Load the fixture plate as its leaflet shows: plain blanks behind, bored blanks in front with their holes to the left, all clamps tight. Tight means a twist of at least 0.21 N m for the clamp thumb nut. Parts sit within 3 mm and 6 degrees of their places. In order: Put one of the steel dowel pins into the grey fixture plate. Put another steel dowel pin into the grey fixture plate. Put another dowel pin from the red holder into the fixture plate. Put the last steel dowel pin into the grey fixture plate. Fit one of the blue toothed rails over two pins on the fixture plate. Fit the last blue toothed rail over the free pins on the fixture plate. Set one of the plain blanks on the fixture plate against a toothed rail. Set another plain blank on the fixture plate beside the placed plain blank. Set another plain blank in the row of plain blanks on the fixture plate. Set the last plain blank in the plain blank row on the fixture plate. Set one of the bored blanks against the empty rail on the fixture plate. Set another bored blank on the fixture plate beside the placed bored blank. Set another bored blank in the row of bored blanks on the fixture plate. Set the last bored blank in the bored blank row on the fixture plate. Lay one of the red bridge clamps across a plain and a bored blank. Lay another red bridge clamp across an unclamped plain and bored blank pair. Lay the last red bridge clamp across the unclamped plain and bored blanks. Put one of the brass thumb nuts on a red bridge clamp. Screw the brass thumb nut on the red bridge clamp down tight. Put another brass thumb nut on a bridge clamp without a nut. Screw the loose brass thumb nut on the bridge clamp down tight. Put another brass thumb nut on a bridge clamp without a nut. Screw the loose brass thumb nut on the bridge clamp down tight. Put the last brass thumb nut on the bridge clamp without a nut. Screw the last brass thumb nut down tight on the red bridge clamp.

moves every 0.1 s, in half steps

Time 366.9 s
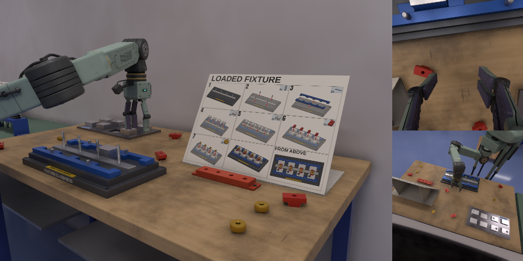C513 R453553501499600499430500572074e426512421

R553506609503510497500
R553506607503512497500
R545506591500510498500
R535506572500508498500
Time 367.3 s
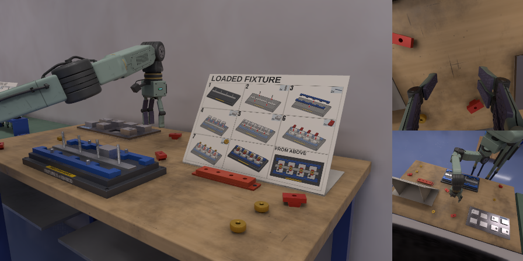C513 R465555525499600499437500577074e427513446

R519504541
hold
R502500499
hold
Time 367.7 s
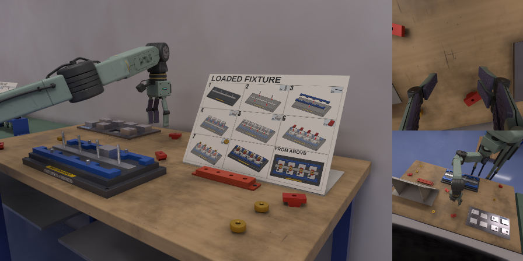C513 R467555530499600500438500579074e426513452

hold
B500504504
B499512511
B498521519
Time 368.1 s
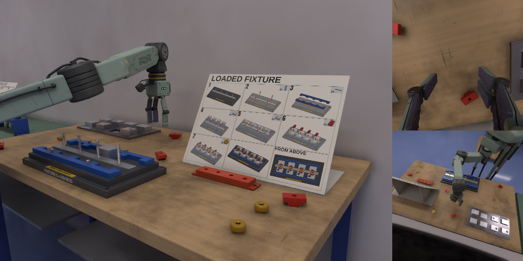C513 R465555534499600500437499578074e425513456

B497528525
R500500502 B497533529
B496537532
B496538534
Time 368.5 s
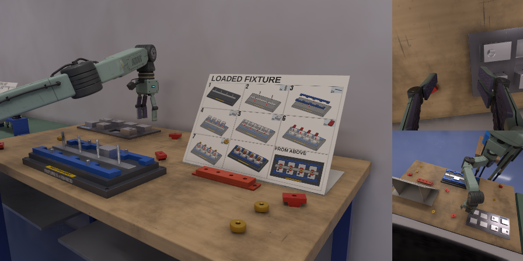C513 R453555558499600500432500573074e417513480

B496537533
B496534531
B497529526
B498522520
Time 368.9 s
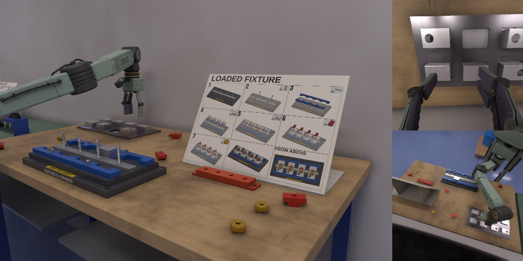C513 R431555590500600500424500566074e406513506

B498515513
B499507506
hold
hold
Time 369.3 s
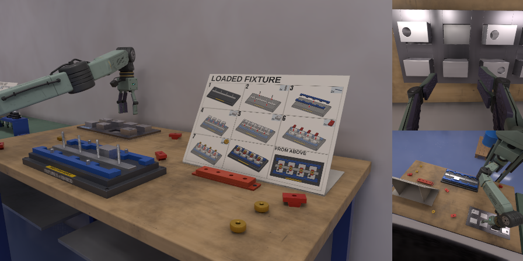C513 R425555597500600500423500564074e402513512

hold
hold
hold
hold
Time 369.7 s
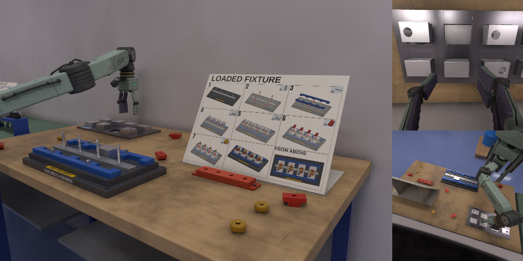C513 R426555597500600500423500564074e402513512

R502524500
R502546499
R502554499
R502546499
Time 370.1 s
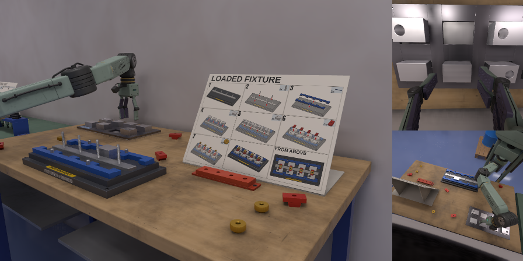C513 R426563597500600500423500564074e404517511

R500534500
R500524500500502500490
R500514500
R500508500
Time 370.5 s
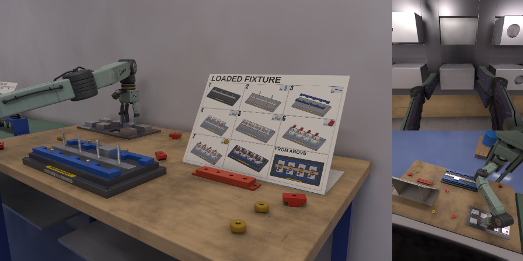C513 R426568597500600500424500564066e405520510

R500504500
hold
R500500500500500500460
R500500500500500500460
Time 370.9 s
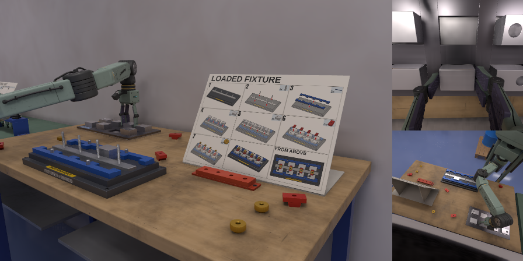C513 R426569597500600500424500564063e405520510

R500500500500500500460
R500500500500500500490
R500492500500500500490
R500478500500500500490
